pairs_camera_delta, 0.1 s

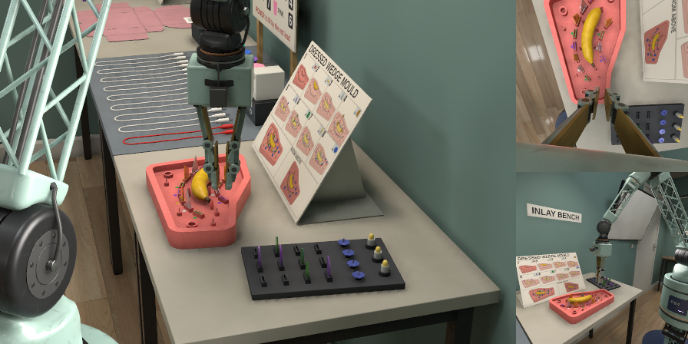R -71 8 1697, -1 90 44, 100 3 -5, 14. Base. Camera 1653, 0 -91 -42

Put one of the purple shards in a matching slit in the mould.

position x=+24 y=+22 z=-46 rotation rx=-1.2 ry=-3.3 rz=-2.2 | base forward=+0 left=+0 turn_left=+0.0
